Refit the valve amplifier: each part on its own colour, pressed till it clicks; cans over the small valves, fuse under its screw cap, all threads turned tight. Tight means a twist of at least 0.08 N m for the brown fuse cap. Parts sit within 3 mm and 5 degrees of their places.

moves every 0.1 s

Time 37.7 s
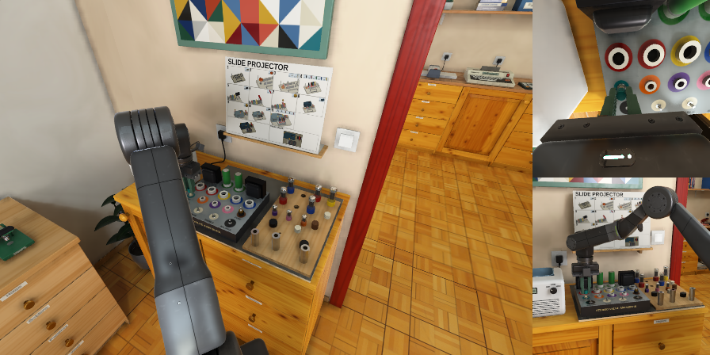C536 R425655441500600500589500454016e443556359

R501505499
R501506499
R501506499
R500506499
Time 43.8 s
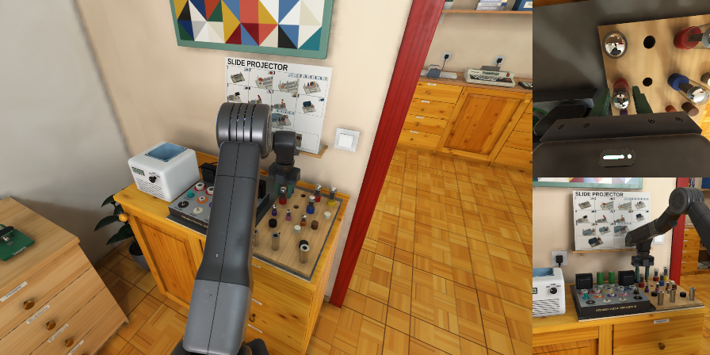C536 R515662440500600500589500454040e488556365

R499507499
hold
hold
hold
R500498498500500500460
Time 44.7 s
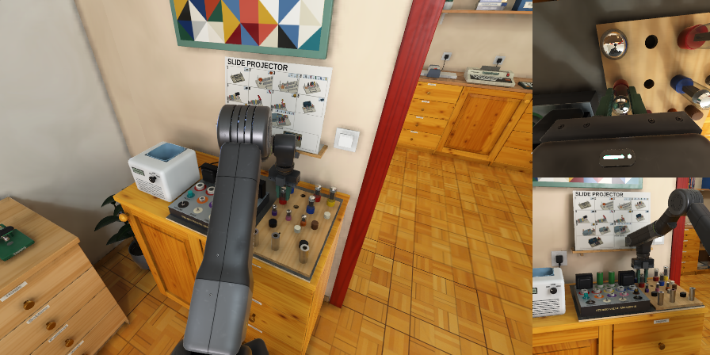C536 R515664440500600500589500454028e488557365

hold
R499494499
R499485499
R499472499
R500462498
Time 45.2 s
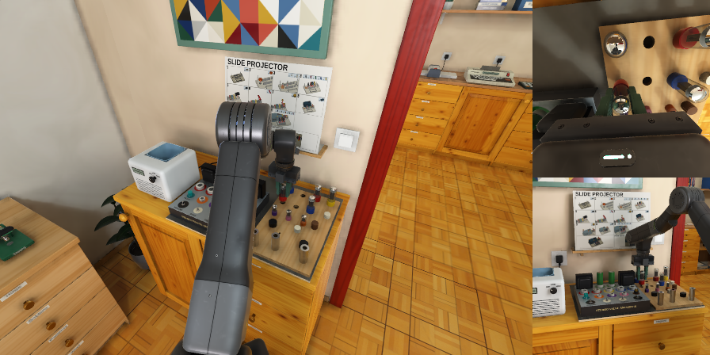C536 R515658440500600500589500454028e488554363

R499453498
R497447499
R490446500
R481449502
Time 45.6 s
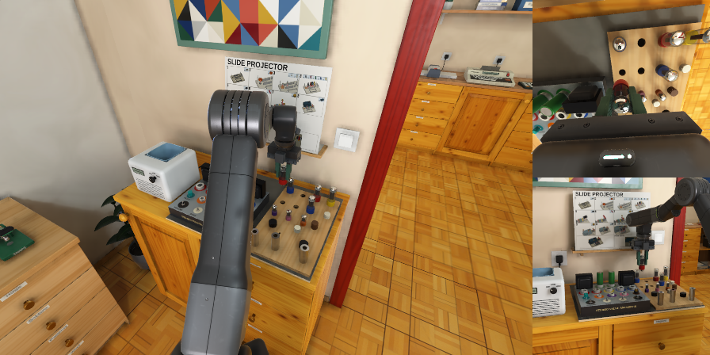C536 R514636441500600501589500454028e486546357

R470457504
R458467505
R450478506
R446488507
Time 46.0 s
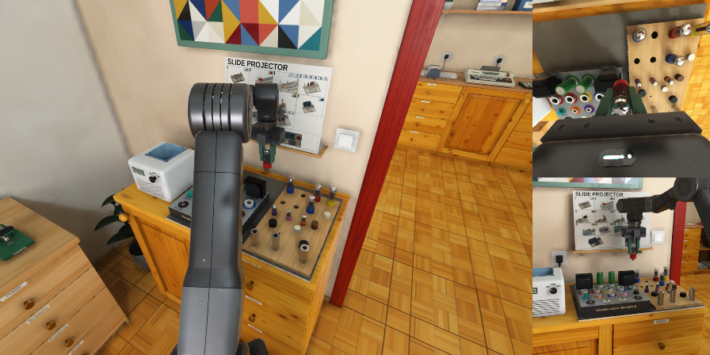C536 R497621443500600500589500454028e478543354

R445496507
R445500507
R445502506
R444502507
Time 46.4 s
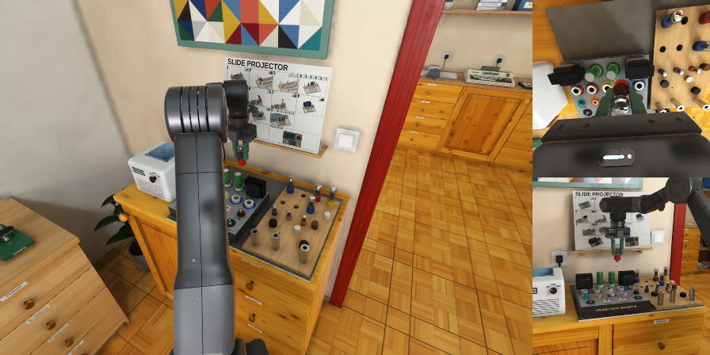C536 R473621447500600500589500454028e467545356

R444503507
R445505507
R446509507
R448514507
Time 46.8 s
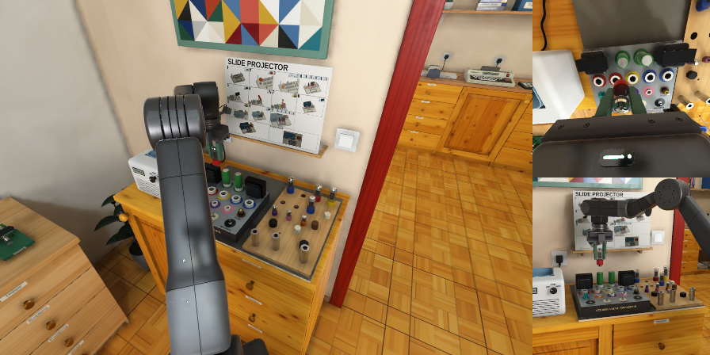C536 R449624451500600500589500454028e456551359

R453520506
R462527504
R475529502
R488527501
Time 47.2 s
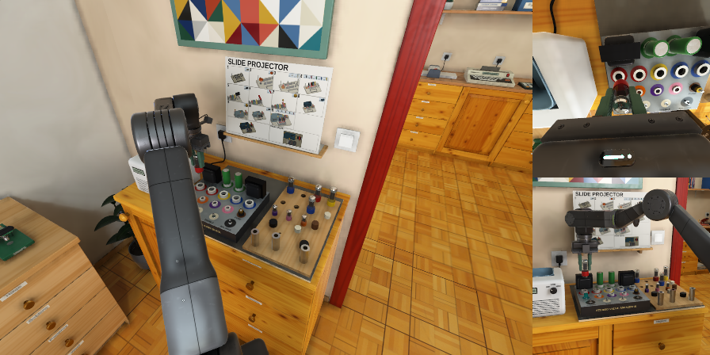C536 R433635453500600500589500454028e447559363

R497519500
R500508499
hold
hold
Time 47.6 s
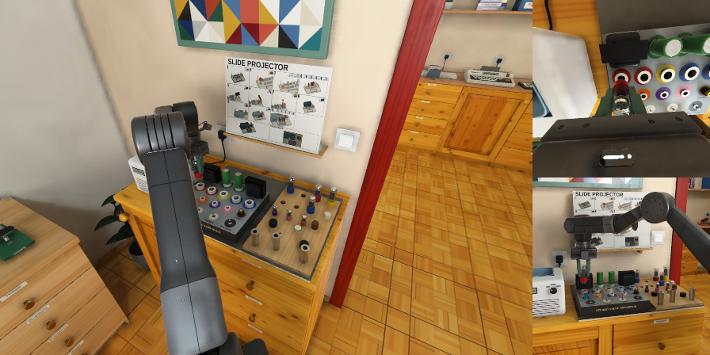C536 R432640453500600500589500454028e447560364

hold
hold
R501499499
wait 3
R500504499
R500510499
R500515499
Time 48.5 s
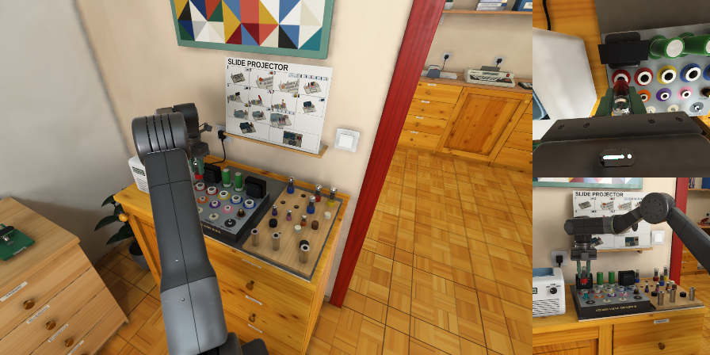C536 R432642453500600500589500454028e446561364

R500516499
R501512499
R501507499
R500505499
